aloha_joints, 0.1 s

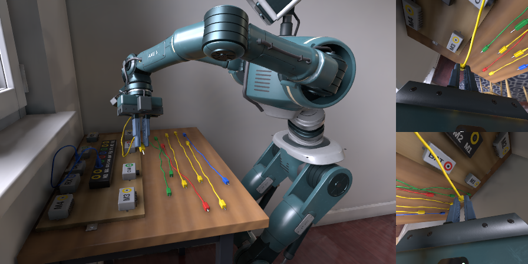R joints 104 20 -114 82 86 -103 7, 518 -213 903, 1 -59 -81, 77 -51 38, 11. L joints 109 17 -114 84 96 -96 -11, 507 154 918, 3 43 -90, -95 -27 -16, 11. Torso joints 314. Base. Camera 511 822 1155, -22 -93 -30, -97 23 0
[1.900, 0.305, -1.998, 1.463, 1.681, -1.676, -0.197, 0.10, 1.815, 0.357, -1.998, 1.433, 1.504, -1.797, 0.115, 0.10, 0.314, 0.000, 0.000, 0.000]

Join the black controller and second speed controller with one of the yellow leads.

[1.889, 0.272, -1.940, 1.400, 1.698, -1.644, -0.145, 0.00, 1.834, 0.396, -1.974, 1.413, 1.493, -1.772, 0.195, 0.00, 0.314, 0.000, 0.000, 0.000]
